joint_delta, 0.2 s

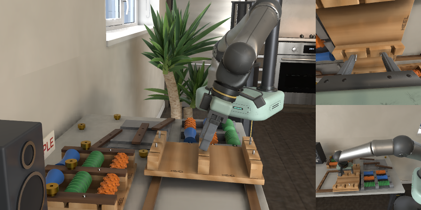R joints -49 61 -42 64 19 63 77, 657 259 93, 16 -28 -95, 87 50 0, 70. Torso joints 478. Base. Camera 1411 676 409, -77 -58 -26, -61 80 2

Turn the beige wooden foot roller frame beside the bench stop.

R501503501500501498504490 B500500500
